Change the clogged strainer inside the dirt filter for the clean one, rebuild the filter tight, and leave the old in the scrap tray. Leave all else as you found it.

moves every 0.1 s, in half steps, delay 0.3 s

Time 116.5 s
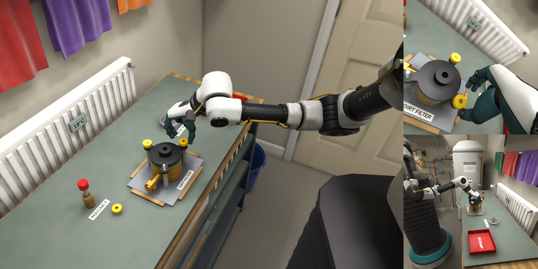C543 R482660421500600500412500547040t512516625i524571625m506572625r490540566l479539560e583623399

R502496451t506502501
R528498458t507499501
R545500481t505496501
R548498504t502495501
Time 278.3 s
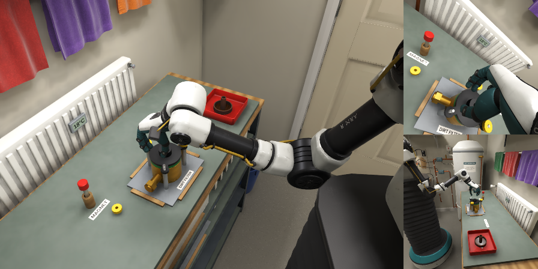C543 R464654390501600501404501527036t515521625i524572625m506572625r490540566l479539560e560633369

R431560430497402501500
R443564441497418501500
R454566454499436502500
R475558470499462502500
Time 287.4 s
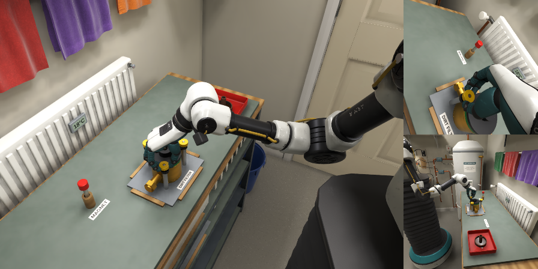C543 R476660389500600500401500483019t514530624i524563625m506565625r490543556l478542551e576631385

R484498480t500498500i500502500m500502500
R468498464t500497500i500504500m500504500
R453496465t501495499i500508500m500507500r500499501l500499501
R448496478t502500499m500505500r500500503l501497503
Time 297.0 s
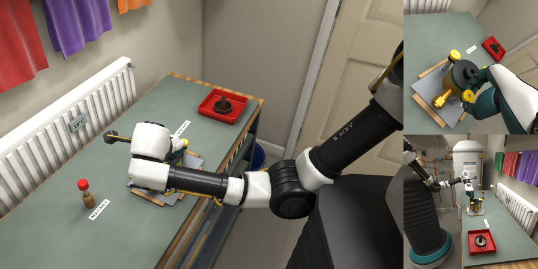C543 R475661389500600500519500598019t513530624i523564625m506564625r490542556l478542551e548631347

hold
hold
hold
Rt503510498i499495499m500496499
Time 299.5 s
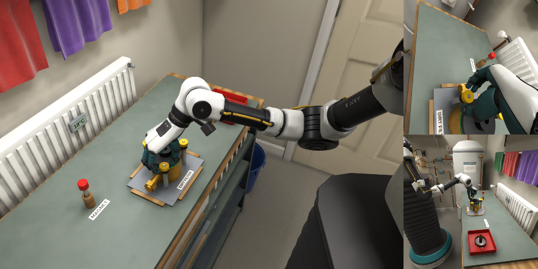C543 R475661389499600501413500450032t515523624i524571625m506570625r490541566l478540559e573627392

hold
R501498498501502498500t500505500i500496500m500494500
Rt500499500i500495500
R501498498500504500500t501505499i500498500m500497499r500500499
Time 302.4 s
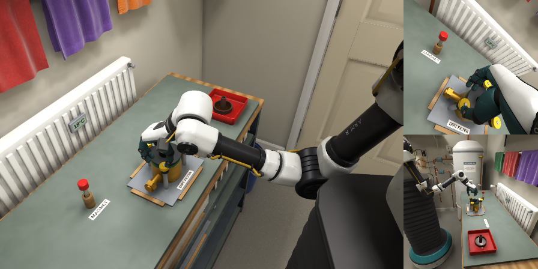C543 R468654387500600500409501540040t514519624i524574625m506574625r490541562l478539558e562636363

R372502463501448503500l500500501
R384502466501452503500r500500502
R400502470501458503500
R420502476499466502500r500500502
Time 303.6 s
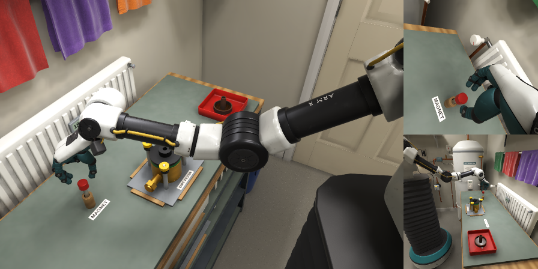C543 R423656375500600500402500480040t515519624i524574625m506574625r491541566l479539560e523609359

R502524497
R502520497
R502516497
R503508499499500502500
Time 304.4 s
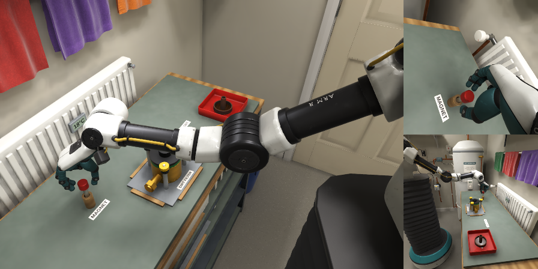C543 R423663375500600500402500479040t515519624i524574625m506574625r491541566l479539560e523609359

Rt500506500i500494500m500494500
Rt500512500i500488500m500488500
hold
Rt500506499i499498500m500497499r499500499l500500499
Rt501512496i499496498m500495497r499500497l500500498
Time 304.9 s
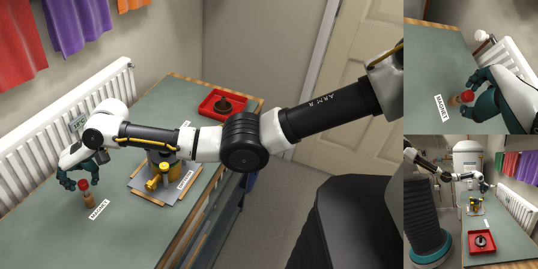C543 R423663375500600500402500479024t515527625i524566625m506566626r491541566l479539560e523609359

Rt502520493i498492497m500491496l501500497
R501494498i498490497m500490496r500500497
R501488498i498490497r500500497l501501497
R501478498
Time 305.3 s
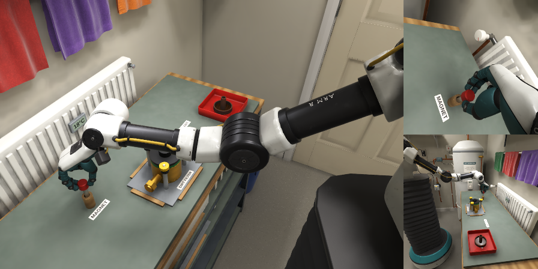C543 R423663375500600500402500479019t515531624i524565625m506565625r490540564l479539558e523609359

R504464497i499490497r500500497l500500498
R504452497l500500498
R504440497r500501497l500500498
R504434500
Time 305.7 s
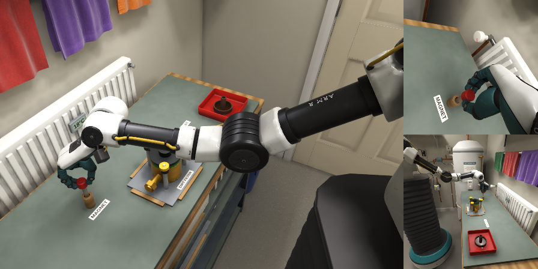C543 R423660375500600500402500479018t515531624i524565625m506564625r490540561l479540555e523610359

R520432509r500501498l500501498
R541436521
R570442539t501518494r500501498
R593446551
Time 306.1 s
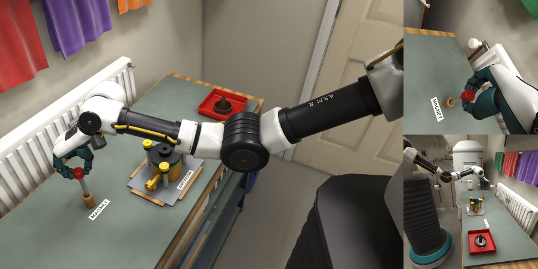C543 R424649375499600500402499479018t515531624i524564625m506564625r490541558l478540553e524610360

R607452559r500501499l500501499
R610456561
R608464560
R608474560
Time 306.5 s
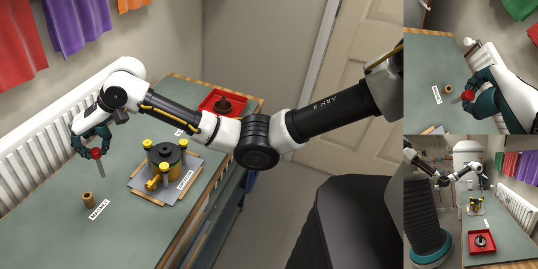C543 R440638385499600500402499479018t515531624i524564625m506564625r490542556l478541551e535619371

R608484560
R605492558
R587496546
R562500532
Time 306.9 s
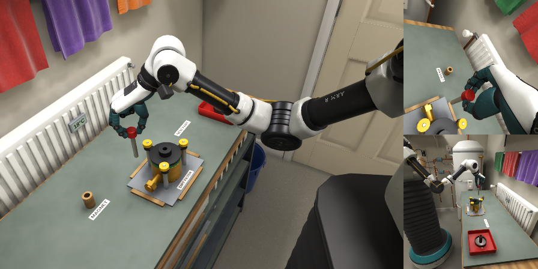C543 R464633399499600501402499479018t515531624i524564625m506564625r490542556l478542551e555621392

R532500513
hold
hold
R498496499
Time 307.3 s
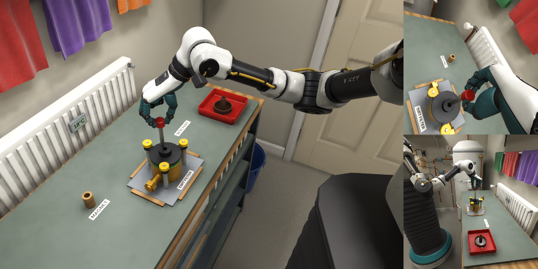C543 R475634405499600500402499479018t515531624i524564625m506564625r490542556l478542551e573611410

hold
hold
R504502500499500502500
R505506498498500503500
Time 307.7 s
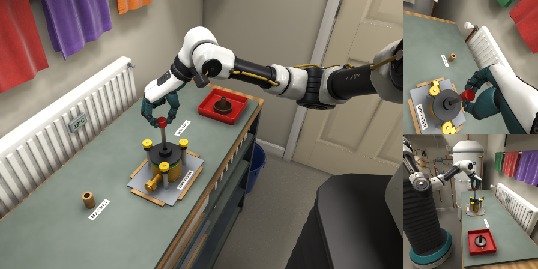C543 R474634405500600500402500479018t515531624i524564625m506564625r490542556l478542551e574611411

R504506497
R501502498
R501502498
hold
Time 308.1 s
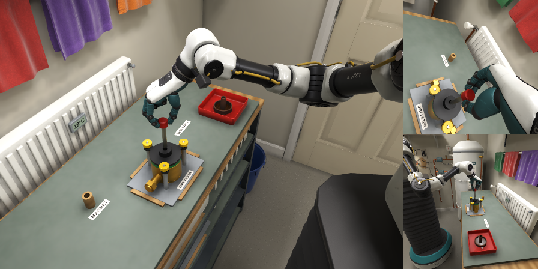C543 R475635405498600499402498479018t515531624i524564625m506564625r490542556l478542551e576610412

R499500497502500501500
R499500497
R499502497
R501502498
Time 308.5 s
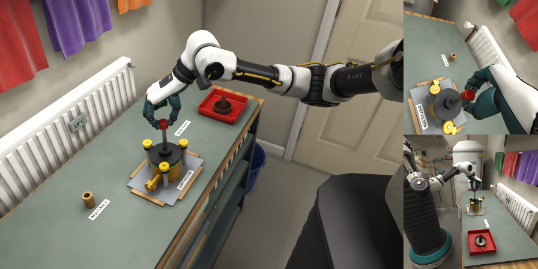C543 R475636405498600499402498479018t515531624i524564625m506564625r490542556l478542551e576610412

R501502498
hold
hold
hold
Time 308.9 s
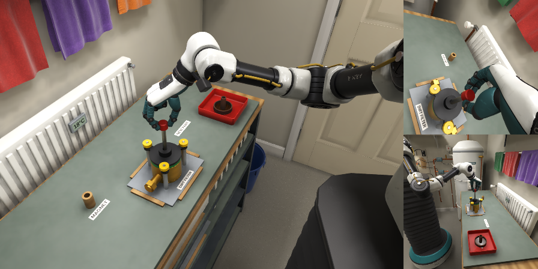C543 R475637405498600500402498479018t515531624i524564625m506564625r490542556l478542551e576611411

R500504496
R500512496
R502526497
R501532498
R501534498
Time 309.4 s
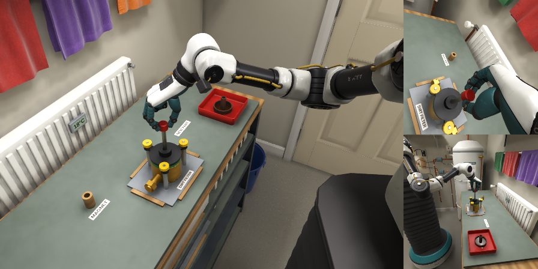C543 R475639405498600500402498479018t515531624i524564625m506564625r490542556l478542551e576612411

R499526497
R499518497
R501512498
hold
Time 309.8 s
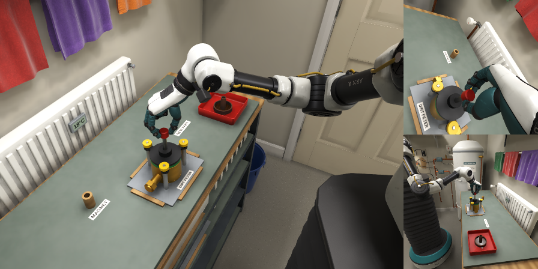C543 R475645405498600500402498479018t515531624i524564625m506564625r490542556l478542551e577615407

hold
hold
R501504498
R499514497
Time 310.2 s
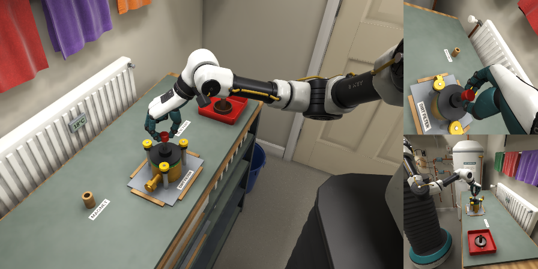C543 R475647405498600499402498479018t515531624i524564625m506564625r490542556l478542551e577616407

R499528497
R500534496
R502530497
R501522498
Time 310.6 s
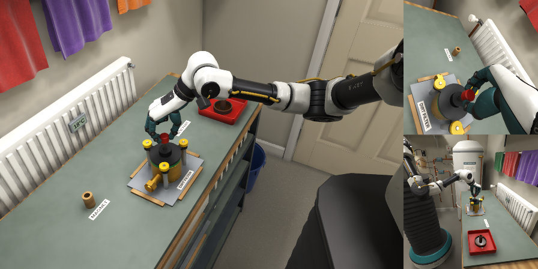C543 R475650405498600500402498479018t515531624i524564625m506564625r490542556l478542551e577618405

R501512498
R501506498
hold
hold
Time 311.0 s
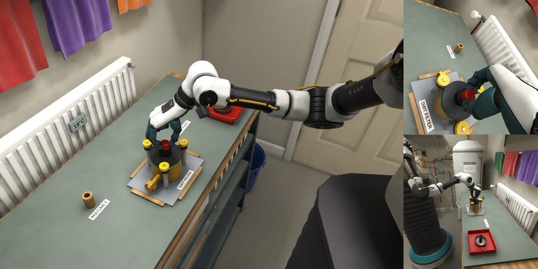C543 R475656405498600500402498479018t515531624i524564625m506564625r490542556l478542551e578620402

hold
Rt501509498i499495499m499495499
Rt501500500i500499500m500499500
R501490498t500498500i500502500m500502500
R501482498t500496500i500504500m501504500
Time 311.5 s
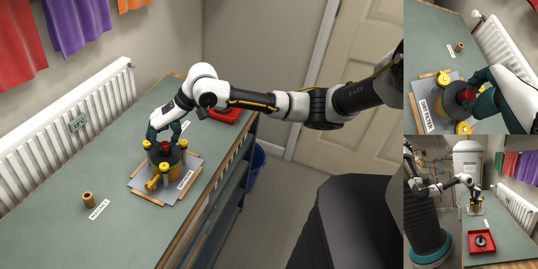C543 R475656405498600500402498479019t515531624i524565625m506565625r490542556l478542551e578620402

R501466498t499489500i500511500m500511500r500499502l500499501
R502452497500498500500t500477500i500524500m500522500r500497503l501497503
R509434487500486500500t500479500i500519500m500520500r500498506l501498505
R521422475500470500500t500486500r500499504
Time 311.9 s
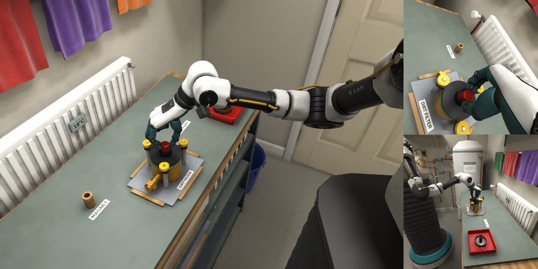C543 R475654405498600500402498479029t515526624i524570625m507570625r490542557l478541551e578619403

R536414460501450498500m500504500r500500503
R548414447502434497500r500500502l500500502
R554416439502424497500r500500502
R555422437499422497500r500500502l500500502
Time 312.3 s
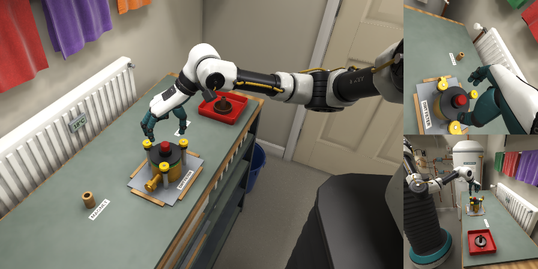C543 R479640401498600500408498461069t515505624i524589625m507589625r490540562l479539556e579608414

R544438449499436497500r500500502
R530456462499454497500r500500502l501500502
R516474479498474499500
hold
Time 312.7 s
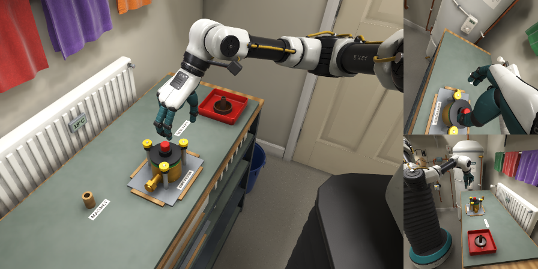C543 R490624390500600501440501420070t515504624i524589625m507589625r490540565l478539558e579592424

hold
hold
hold
hold
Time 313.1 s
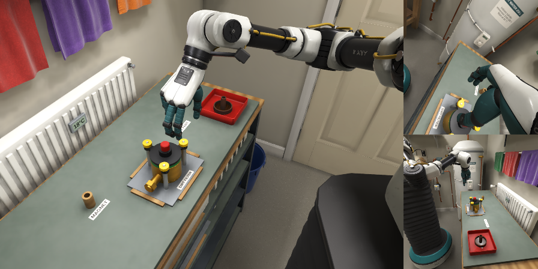C543 R491622388500600500446500416070t515504624i524589625m507589625r490540566l479539559e578591424

hold
R497498496
R496498495
hold
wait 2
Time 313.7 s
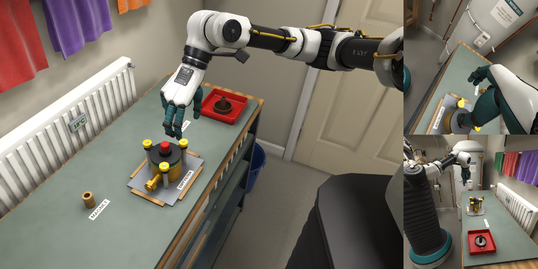C543 R491622388500600500446500416070t515504624i524589625m507589625r490540566l479539559e578592424

hold
hold
hold
hold
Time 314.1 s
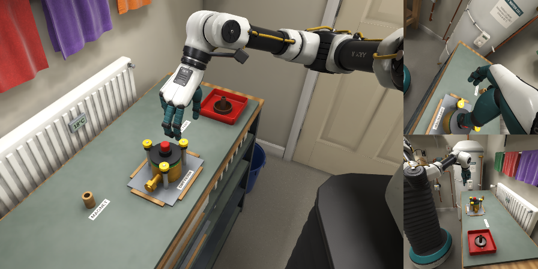C543 R491623388500600500446500416070t515504624i524589625m507589625r490540566l479539559e578592423

hold
hold
hold
hold
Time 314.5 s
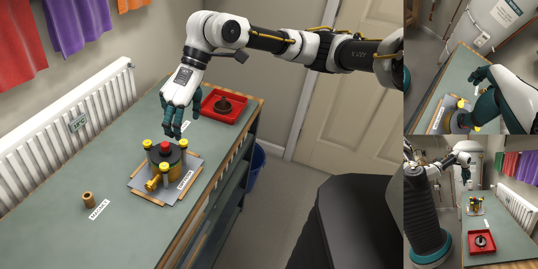C543 R491622388500600500446500416070t515504624i524589625m507589625r490540566l479539559e578592423

hold
hold
hold
hold
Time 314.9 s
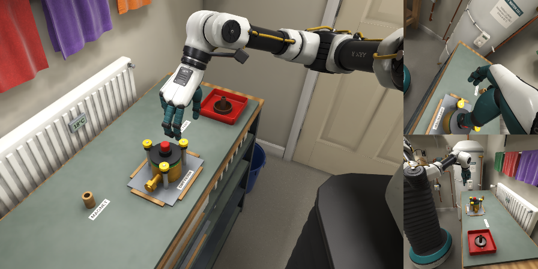C543 R491622388500600500446500416070t515504624i524589625m507589625r490540566l479539559e578592423

done
